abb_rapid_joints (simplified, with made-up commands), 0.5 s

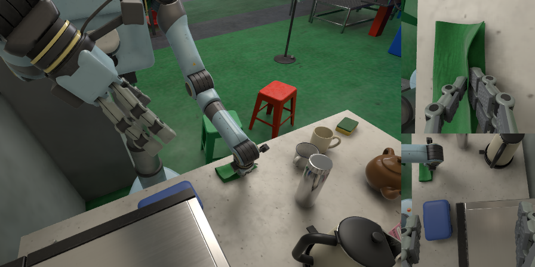R joints 83 -15 40 29 -107 118, 643 39 543, 6 53 -85, 100 -2 6, 104. L joints 32 6 45 -9 -99 -91, 444 348 25, -38 20 -90, 93 9 -37, 2. Torso joints 602. Camera 939 10 768, -70 25 -67, 39 92 -7
T_ROB_R: MoveAbsJ [83.0,-15.2,39.6,29.4,-107.4,117.7], v10, fine, tool0;
T_ROB_R: g_MoveTo 104.0;
T_ROB_L: MoveAbsJ [32.4,5.9,45.0,-8.5,-98.9,-90.9], v10, fine, tool0;
T_ROB_L: g_MoveTo 2.3;
Set_torso [601.6];

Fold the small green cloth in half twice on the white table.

T_ROB_R: MoveAbsJ [83.0,-15.1,39.4,29.4,-107.3,117.7], v10, fine, tool0;
T_ROB_R: g_MoveTo 103.4;
T_ROB_L: MoveAbsJ [32.5,6.1,44.9,-7.9,-99.0,-91.2], v10, fine, tool0;
T_ROB_L: g_MoveTo 24.6;
